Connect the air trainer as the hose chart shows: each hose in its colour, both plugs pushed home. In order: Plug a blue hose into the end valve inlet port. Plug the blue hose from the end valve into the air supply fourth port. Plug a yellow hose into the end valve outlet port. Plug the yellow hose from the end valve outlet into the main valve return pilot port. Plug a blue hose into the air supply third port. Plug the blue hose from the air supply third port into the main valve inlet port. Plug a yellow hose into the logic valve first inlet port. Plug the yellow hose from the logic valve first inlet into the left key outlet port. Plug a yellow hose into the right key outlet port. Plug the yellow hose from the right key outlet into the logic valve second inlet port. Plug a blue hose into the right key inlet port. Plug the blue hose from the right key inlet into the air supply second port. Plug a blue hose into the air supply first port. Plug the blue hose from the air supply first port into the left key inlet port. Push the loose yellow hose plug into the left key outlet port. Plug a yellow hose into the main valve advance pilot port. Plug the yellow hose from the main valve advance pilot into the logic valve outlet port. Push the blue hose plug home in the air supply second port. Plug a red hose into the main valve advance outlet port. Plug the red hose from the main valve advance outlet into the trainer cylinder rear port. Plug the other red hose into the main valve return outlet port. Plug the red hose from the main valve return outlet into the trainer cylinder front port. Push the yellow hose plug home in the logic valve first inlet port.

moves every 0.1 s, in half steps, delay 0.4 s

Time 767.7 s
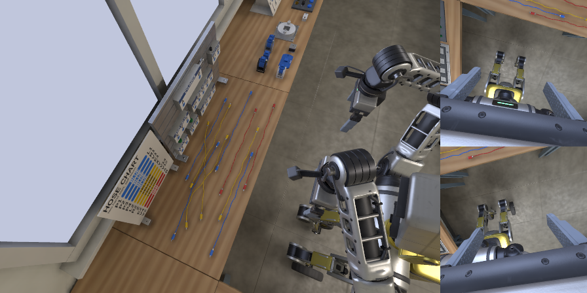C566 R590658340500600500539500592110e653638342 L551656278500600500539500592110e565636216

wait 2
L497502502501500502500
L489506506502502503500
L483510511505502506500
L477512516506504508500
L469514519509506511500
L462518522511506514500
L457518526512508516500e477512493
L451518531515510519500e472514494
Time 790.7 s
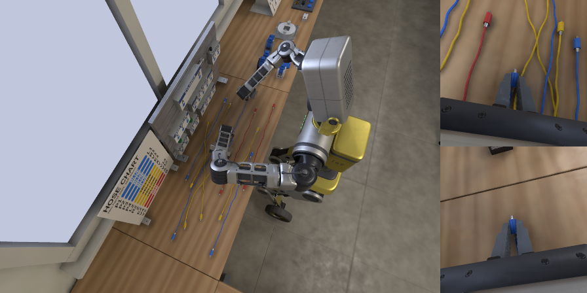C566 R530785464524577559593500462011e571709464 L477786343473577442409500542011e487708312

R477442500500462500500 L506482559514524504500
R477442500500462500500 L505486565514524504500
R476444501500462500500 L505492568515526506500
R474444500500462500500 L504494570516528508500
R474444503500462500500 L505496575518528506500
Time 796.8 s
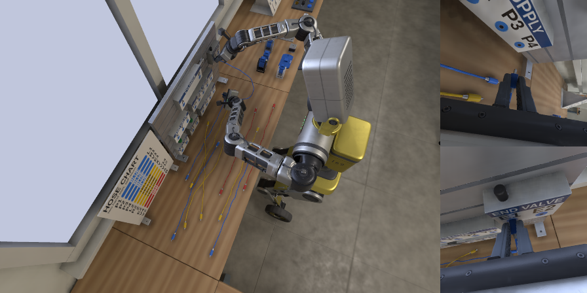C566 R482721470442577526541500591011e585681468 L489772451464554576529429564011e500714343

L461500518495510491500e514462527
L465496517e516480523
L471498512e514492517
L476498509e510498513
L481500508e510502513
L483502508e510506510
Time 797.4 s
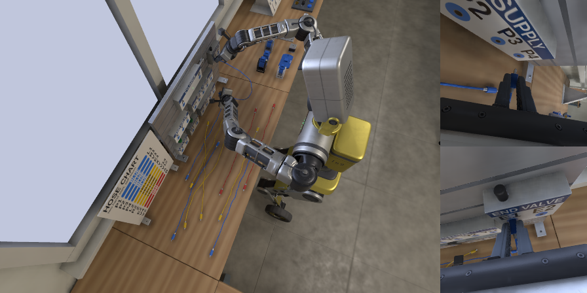C566 R482721470442577526540500591011e585681468 L483773454473559576529429565011e501709347

L483500508e509508508
L479500509500500500500e510510510
L473500511e513516510
L470498511
L469496509
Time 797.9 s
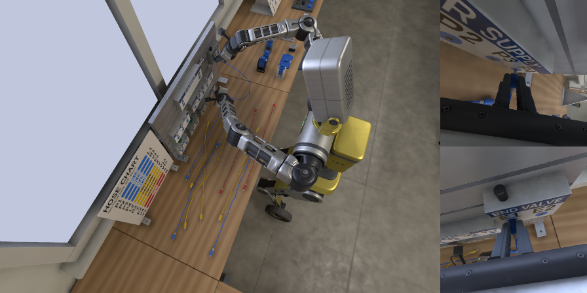C566 R482721470442577526541500591011e585681468 L478772456473559576529429565012e505709351

L472496507
L483496501
L493494495e489494493
L496494495
R498500501
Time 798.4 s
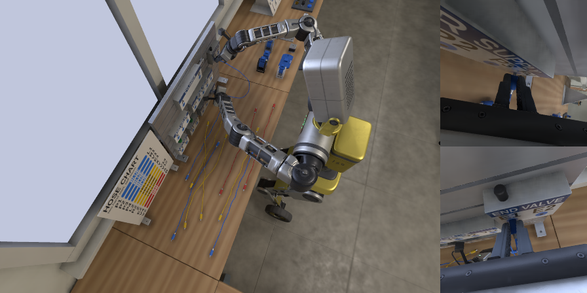C566 R482721470442577526541500591011e585681468 L477773458476561576528430565012e506711352

hold
hold
R498500501501500502500 L498496494
L508496491
L520496484e479510473
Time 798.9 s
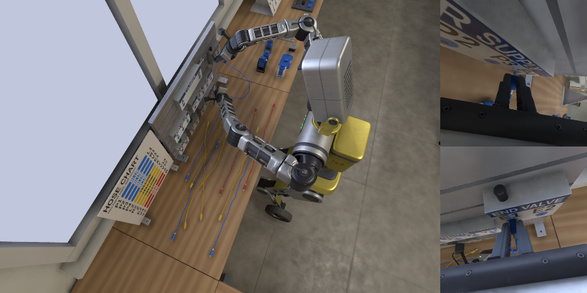C566 R482721470442577526540500592011e585681468 L477773457474559576529429565012e505711351

L541500481
L551500478
L559500474
L560500473
L560500473
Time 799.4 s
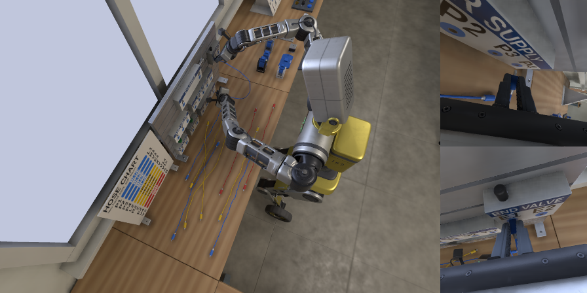C566 R482721470441577526540500591011e585681468 L481773455473559576529430565012e503711348

L563500473
L563500473
L560502473
L559500474
L555500477
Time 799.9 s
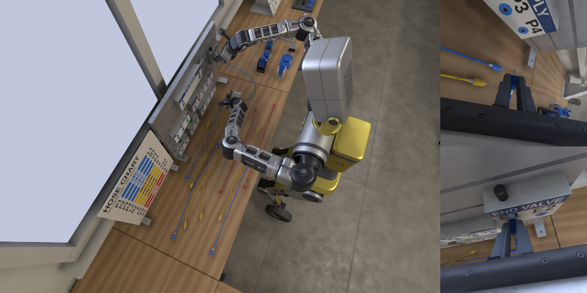C566 R482721470441577526540500592011e585681468 L497772448473559576529429565012e498715340

L545502480
L530502487
L517502492
L494500502e500492503
L470500513e498486504
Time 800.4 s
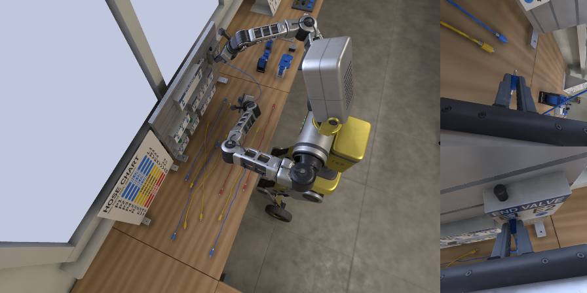C566 R482721470441577526540500592011e585681468 L513772441473559576529429565012e497719337

L443500527
L422500536
L411500539
L414500537
L434498529
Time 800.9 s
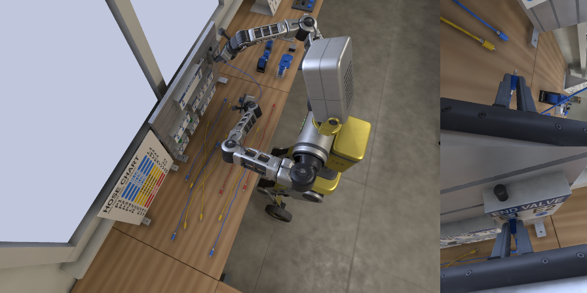C566 R482721470441577526540500592011e585681468 L512772441473559576529429565012e497718337

L456498519
L479498509
L494500502
hold
hold
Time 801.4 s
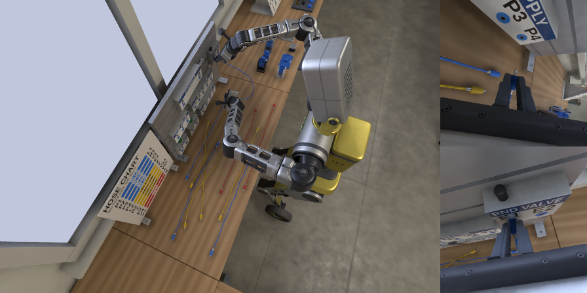C566 R482721470441577526540500592011e585681468 L491772451473559576529429565012e498715341

hold
hold
L501502502
hold
hold
hold
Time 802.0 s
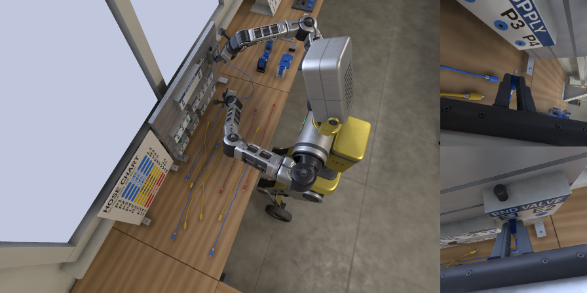C566 R482721470441577526540500592011e585681468 L489772451473559576529429565012e499714342

R498500501500500500515
hold
hold
hold
R503496498 L501500494497498500500
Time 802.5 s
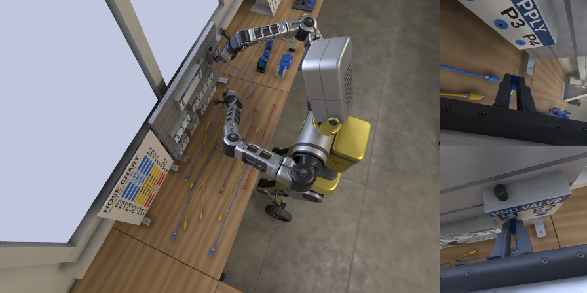C566 R482721470441577526540500592014e585681468 L489772451473559576529429565012e499714342

R511488494 L503500488494496502500
R525474490500504500500 L506500475487492506500
R540462483500512500500 L508500461478484507500
R558462477500522500500e534472501 L509498450473480508500e499460508
R579472471500530500500e538472500 L510498444469480509500
R592486468500536500500 L511496443469480509500
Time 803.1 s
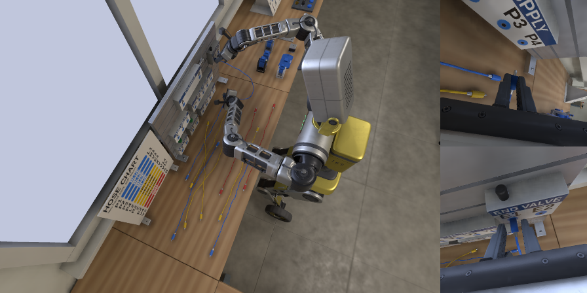C566 R482720469441577526540500592026e586681469 L490773450472560575528431567012e499714342

R595494466500540500500 L512498445469480509500
R595504466499540498500 L511498443469478509500
R596514467499538498500 L511496443466478509500
R592532471499538498500 L511502443466478509500
R585550476499540498500e502500499 L511512446469478509500
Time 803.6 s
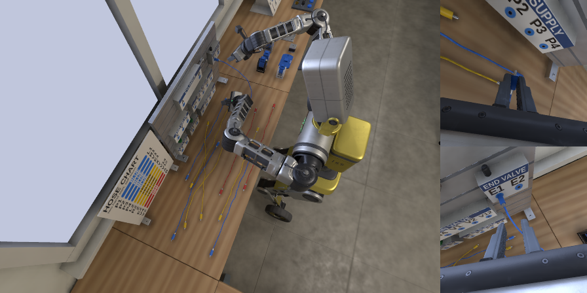C566 R500712463448576539559500580026e595675469 L492772437456573552520452585012e499704344

R575558479499538498500e494500499 L508526455469478509500
R565554482500532497500e490504500 L505538468469480509500
R551544488500526497500e488506501 L504536482475484507500
R534528491499518498500e493504501 L503526490484488505500e526532523
R519514495 L501514494491494505500e516526513
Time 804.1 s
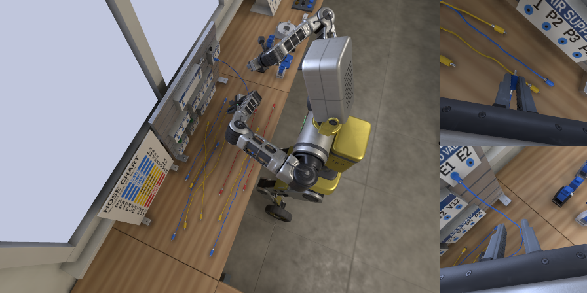C566 R528720454467576556586501551026e601674470 L495773420441579515502483599012e503700350

R508506497500502500500
R502502499500502500500 L500500500500500500500
R500500500 L498500501
hold
hold
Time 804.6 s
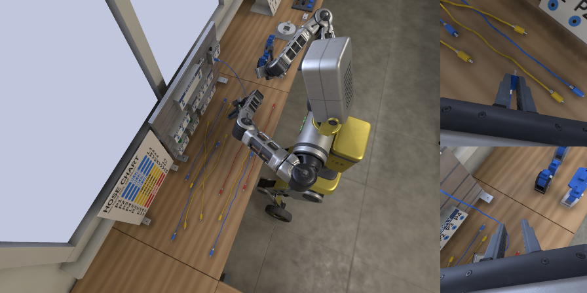C566 R538728451477577560593500535026e599675470 L496780416436577494491500600012e511708357

L500504500
L500510500e499512496
L500516500e500526497
L500522500e502526496
L500524500e503522498
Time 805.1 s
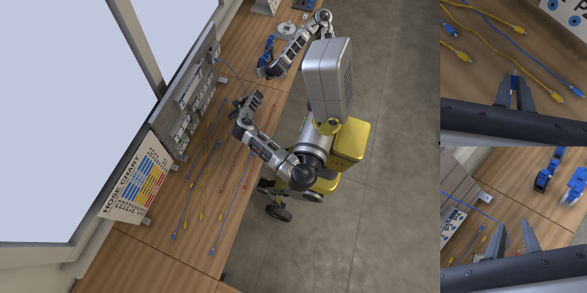C566 R538728451478577560594500535026e599675470 L496780416436577494491500600012e511708357

L500524500e506516501
L500520500
L503512500
L500506500
L500504500500500500510
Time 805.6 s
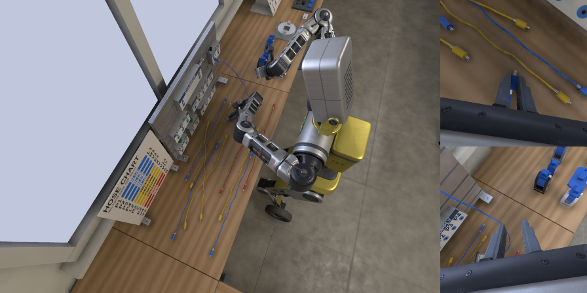C566 R538728451478577560594500535026e599675470 L496785416436577494491500600012e511713357

L500506500499500498504
hold
hold
hold
hold
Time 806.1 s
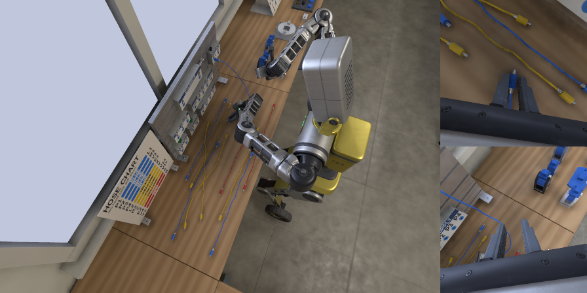C566 R538728451478576560594500535026e599675470 L496788416436576495491500600017e512715357

hold
hold
hold
L500498500
hold
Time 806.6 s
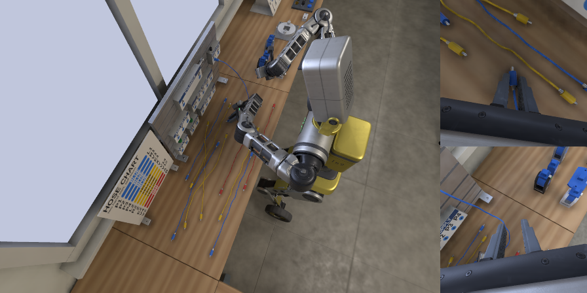C566 R538728451478577560594500535026e599675470 L496788416436577494491501600016e512715357

hold
hold
hold
R503494508 L500486500500502500510
R509486518 L500470500500504500500
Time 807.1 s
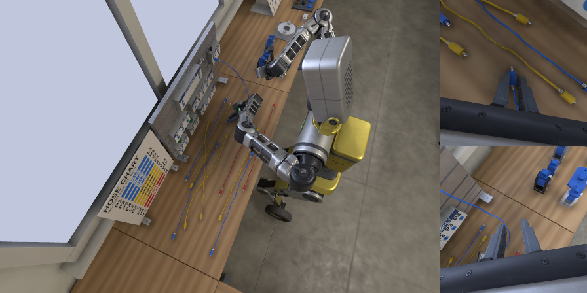C566 R538728451478577560594500535026e599675470 L496788416436577494491501600016e512715357

R516474533 L498446501500510500500
R517470540 L500434503500518500500
R503494508 L500458500500522500500
R487522470 L500494500500520500500
R482530464 L497520500500516500500
R487522474 L498526501500510500500
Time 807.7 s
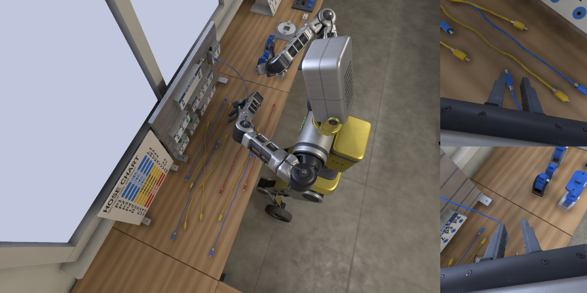C566 R540725455478577560594500535026e605676471 L496781416436577497495500600026e510710356

L501518502
R499502496 L501506502500502500500
hold
hold
L496500495500494500507
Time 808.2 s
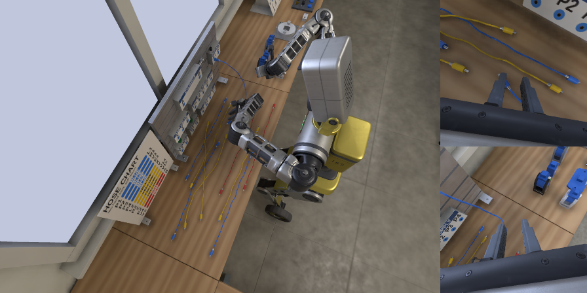C566 R538727452478576560594500535026e599675470 L496779417436577507511500599026e506707352

L493502491500488500500
L493512488500482500500
L492520486500476500500
L496526488500472500500
L499530493500474500500
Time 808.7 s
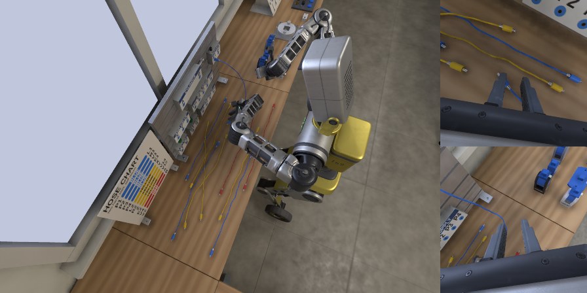C566 R538728451478576560594500535026e599675470 L496780416436577507511500599033e506707352

L500528497501484502500
L500522500
L500512500
L500504500500500500500
hold
